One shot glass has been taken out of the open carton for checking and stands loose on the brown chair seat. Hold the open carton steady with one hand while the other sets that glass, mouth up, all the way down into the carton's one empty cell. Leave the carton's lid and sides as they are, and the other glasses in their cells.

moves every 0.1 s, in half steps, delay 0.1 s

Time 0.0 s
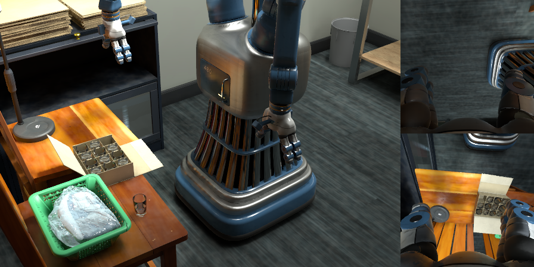C535 R433683645500600500558500418115t500428616i515570617m485570617e468579692 L564709540500600500442500582115t500572616i515429617m485429617e568585572

hold
R500506500 L500506500
R500518500e500518500 L500518500e500518500
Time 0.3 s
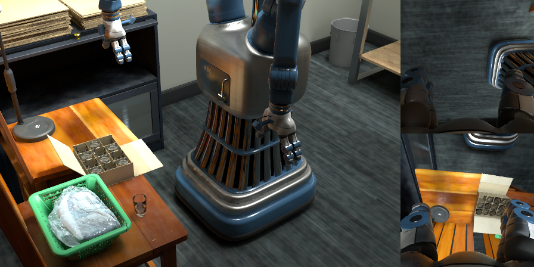C535 R433684645500600500558500418115t500428616i515570617m485570617e468579691 L564710540500600500442500582115t500572616i515429617m485429617e568585572

R500532500e501534501 L500532500e500532503
R501534501e503538503 L501534501e501536504
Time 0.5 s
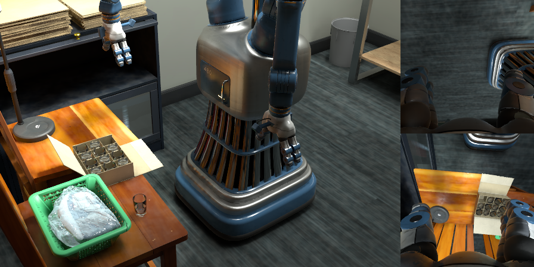C535 R433688645500600500558500418115t500428616i515570617m485570617e468583691 L564714540500600500442500582115t500572616i515429617m485429617e568589572

R501524501e501528501 L501524501e501526501
R500510500e500512500 L500512500e500512500
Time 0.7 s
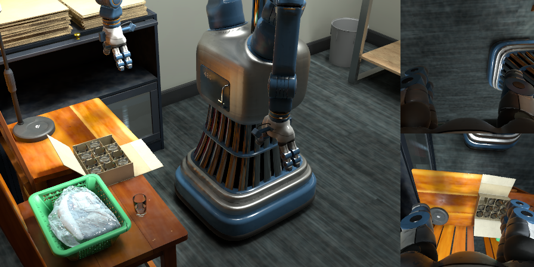C535 R433691645500600500558500418115t500428616i515570617m485570617e468586692 L564717540500600500442500582115t500572616i515429617m485429617e568592572

R500502500
hold
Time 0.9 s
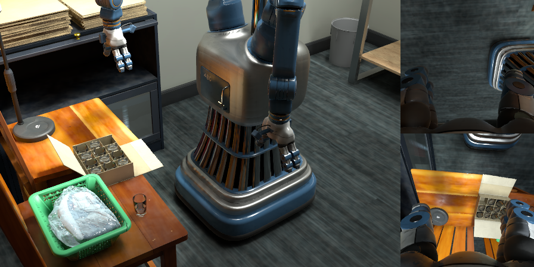C535 R432691645500600500558500418115t500428616i515570617m485570617e468586692 L564717540500600500442500582115t500572616i515429617m485429617e568592572

L501500501
hold
R499502499t500501500i500497500m500497500 L497500500t500498500i500503500m500503500
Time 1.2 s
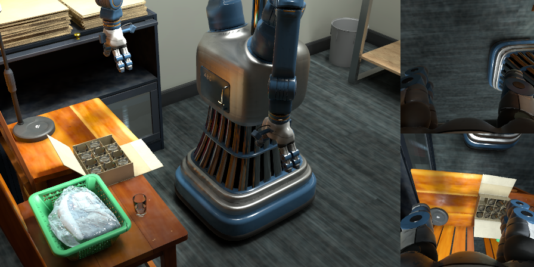C535 R433691645500600500558500418115t500428616i515570617m485570617e468586692 L564717540500600500442500582115t500572616i515429617m485429617e568592572

R493508495497500500500t500508500i500492500m500492500 L480502499500498500500t500492500i500509500m500509500
R487516488492502500500t500512500i500488500m500488500 L460506498499494501500t500488500i500512500m500512500
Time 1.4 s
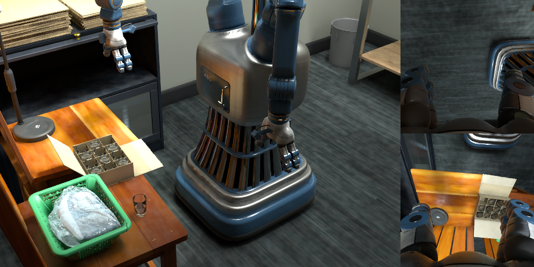C535 R432691644500600500558500418115t500429616i515569618m485569618e468587691 L563717540500600500442500581115t500571616i515431618m485431618e568592572

R477528480489504499500t500511500i500489500m500489500 L435510496499490501500t500489500i500511500m500511500
R470538473486504499500t500510499i500490499m500490499 L414512494500488503500t500489499i500510499m500510499
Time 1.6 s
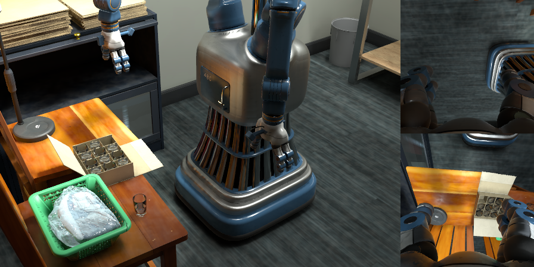C535 R430694643500600496557497418102t500436617i515561618m485561618e467588691 L557718540500600499440500580102t500564616i515439618m485439618e565593572

R464544468480504499500t500510499i500490499m500490499 L403512493500486503500t500489500i500511500m500511500
R459548467479504500500t500511500i500489500m500489500 L400514493500484503500t500494500i500502500m500502500
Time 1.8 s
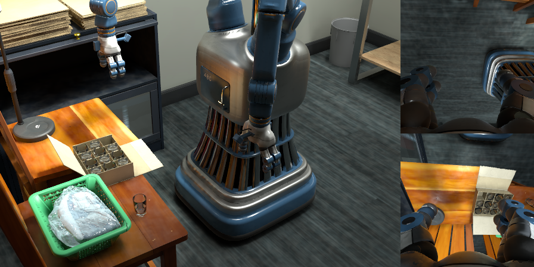C535 R425700638501599488555489417089t500443616i515555617m485555617e461595691 L544720538499600499435500576088t500556616i515445617m485445617e555596572

R460550464479504500500t500511500i500488500m500488500 L400514493498484504500t500495500i500504500m500504500
R460550461477506499500t500512500i500489500m500489500 L400514493497486503500t500499500
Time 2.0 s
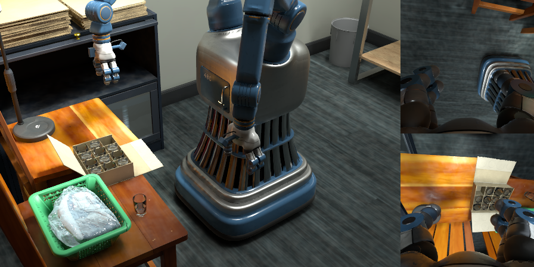C535 R421705634501598480554483417077t500449616i515549617m485549617e457601690 L533722538497600499430499571084t500553616i515447618m485447618e547599572

R460550464477506499500t500504500i500496500m500496500 L400512493499486501500t500496500i500504500m500504500
R458550465479506500500i500499500m500499500 L398512494500486503500i500504500m500504500
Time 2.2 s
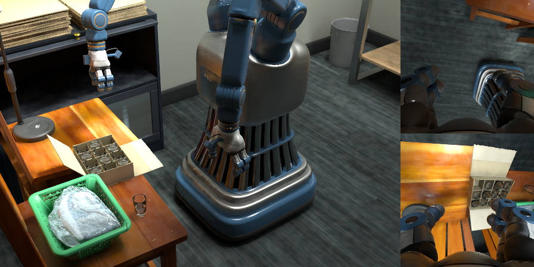C535 R417710631501597474552477418068t500454616i515544617m485544617e455604691 L524723537497600498427499568082t500553616i515448617m485448617e543601573

R460550464479504500500t500503500i500497500m500497500 L400514493498486504500t500493500i500505500m500505500
R460550464479504500500t500507499i500494499m500494499 L401514492498484504500t500499500i500502500m500502500
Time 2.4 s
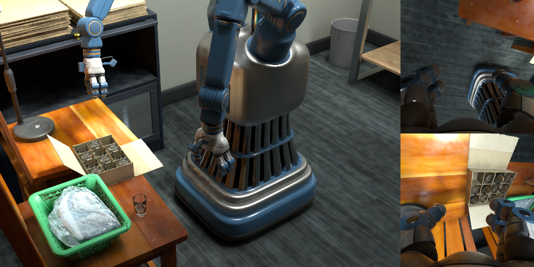C535 R412717626501594465550469419067t500454616i515544617m485544617e449616691 L510725536496600498422498563076t500550616i515451618m485451618e533607576

R458552465479506500500t500502500i500498500m500498500 L400514493498484504500t500496500i500504500m500504500
R458552462477506499500t500504500i500497500m500497500 L400514493498486504500t500501500i500501500m500501500
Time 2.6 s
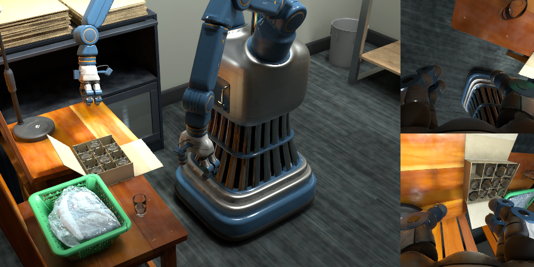C535 R407723622500590457548463421060t500458616i515540617m485540617e446626692 L499726535495600497419498558073t500548616i515452618m485452618e526612578

R461552462477506499500t500499500i500500501m500500501 L400514493500486503500
R464556468477504502500 L401514494499486501500i500499500m500499500
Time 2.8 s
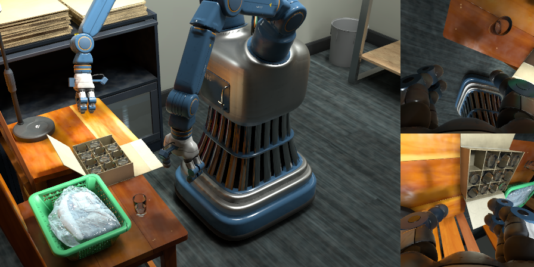C535 R404727619500588452547457423060t500458616i515540617m485540617e445631692 L490728534494600497416497555072t500548616i515453618m485453618e523614579

R468560470477504502500t500499500 L403518493497486503500
R472562474479506500500 L403524493498486504500
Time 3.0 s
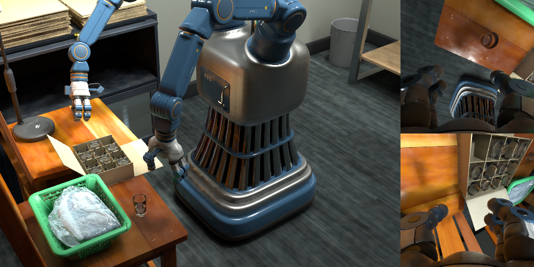C535 R400734615499583444546451426060t500458616i515541618m485541618e443642692 L479729533494600496413497550073t500549616i515453618m485453618e517621581

R481562482483506499500i500500499m500500499 L415542492498488504500
R488556489489502499500 L434556495499490501500
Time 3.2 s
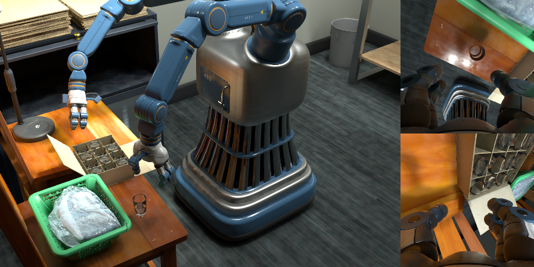C535 R396743612498578438543444429060t500458616i515541618m485541618e444658691 L466734532493600495411496544074t500549616i515453618m485453618e511636584

R493544493 L462554496499494501500
R497530497 L483544499
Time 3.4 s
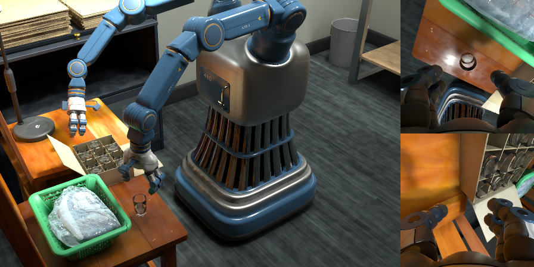C535 R395748611499577436543443430060t500458616i515540617m485540617e446665689 L462741532494600495409496542074t500549616i515453618m485453618e510647584

R501514499 L496524498
hold
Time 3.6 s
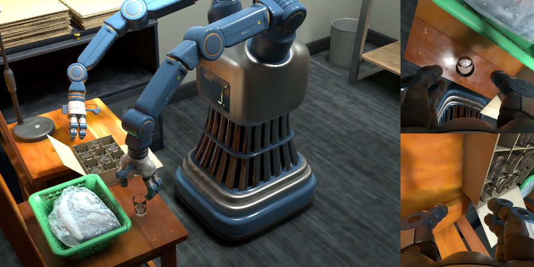C535 R395750611498577436543443430060t500458616i515540617m485540617e447668688 L461744532493600494409496542074t500549616i515453618m485453618e511651584

hold
hold
